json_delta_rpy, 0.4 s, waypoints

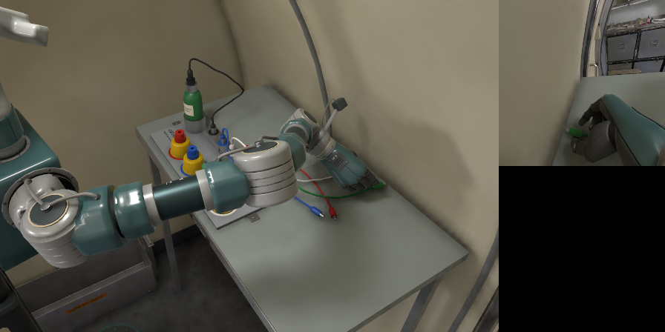R 735 -310 41, 69 -21 -69, -29 -96 0, 14, tips 15 26 124, 15 67 125, 6 44 74, -10 41 66, -22 40 59. Base. Camera -13 -707 794, 49 56 -67, 75 -66 0

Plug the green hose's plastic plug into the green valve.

{"arm": {"position": {"x": 15.1, "y": -14.6, "z": -28.9}, "rotation": {"roll": 0.5, "pitch": -0.3, "yaw": -1.2}, "thumb": {"thumb_x": 0.1, "thumb_y": 0.1, "thumb_z": 0.0}, "index": {"index_x": -0.2, "index_y": -0.2, "index_z": 0.0}, "middle": {"middle_x": -0.1, "middle_y": 0.1, "middle_z": 0.1}, "ring": {"ring_x": 0.0, "ring_y": 0.0, "ring_z": 0.1}, "little": {"little_x": 0.1, "little_y": 0.0, "little_z": 0.0}}, "base": {"forward": -0.1, "left": 0.1, "turn_left": 0.0}}
